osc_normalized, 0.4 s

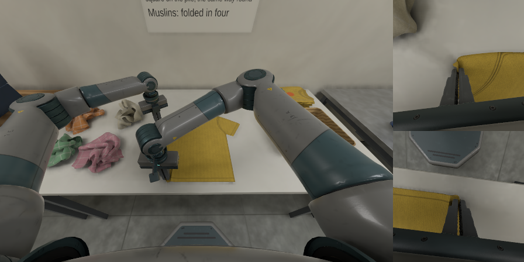R 366 131 16, 0 1 -100, 1 100 1, 5. L 671 214 18, 0 0 -100, 52 -85 -1, 4. Base. Head 0 49. Camera 135 2 575, 66 0 -75, 0 -100 0

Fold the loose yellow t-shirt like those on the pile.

[-0.001, -0.023, 0.069, 0.086, 0.002, 0.001, 0.89, 0.000, -0.061, 0.193, 0.084, 0.006, -0.180, 0.99, 0.000, 0.000, 0.000, 0.000, 0.000]
